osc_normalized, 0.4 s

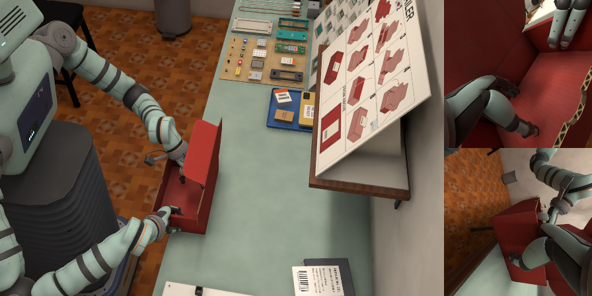R 518 -145 826, 49 17 -85, -12 99 12, 5, tips 12 34 103, 17 51 104, 3 52 104. L 532 0 818, 3 -4 -100, -94 34 -4, 67, tips 12 1 105, 17 -78 106, 4 -79 106. Base. Camera 748 -770 1935, -11 63 -76, 99 16 -1

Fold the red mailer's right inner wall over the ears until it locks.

[-0.004, 0.000, 0.003, 0.000, 0.000, 0.000, 1.00, 0.000, 0.000, 0.000, -0.002, -0.008, -0.005, 0.000, 0.001, -0.006, -0.003, -0.001, 0.006, 0.000, 0.000, 0.000, -0.66, 0.000, 0.000, 0.000, 0.000, 0.000, 0.000, 0.001, 0.002, -0.006, 0.000, 0.000, 0.000]
